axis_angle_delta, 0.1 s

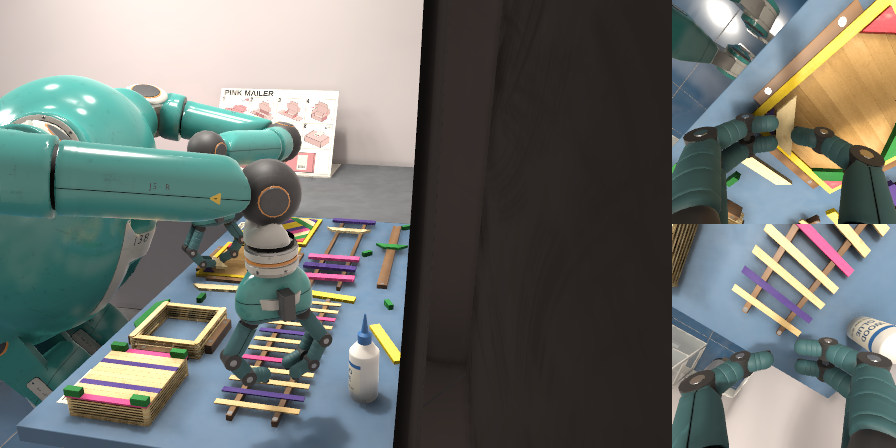R 456 -485 870, 1 1 -100, 88 47 1, 20, tips 0 -19 129, 12 18 131, -12 18 131. L 287 -37 819, 0 0 -100, 83 56 0, 12, tips 0 15 129, 12 -13 131, -12 -13 130. Base. Camera 522 -1040 1272, 1 94 -34, 100 -1 0

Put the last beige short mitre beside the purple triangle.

right gripper: 2.0; thumb: 0.0 0.0 0.0; index: 0.0 -0.1 0.0; middle: 0.0 0.0 0.0
left position: -0.1 0.0 -0.7; rotation: -0.68 0.54 -0.50 0.6; gripper: 0.0; thumb: 0.0 -0.4 -0.2; index: 0.0 0.3 -0.1; middle: 0.0 0.3 -0.1
base: 0.0 0.0 0.0
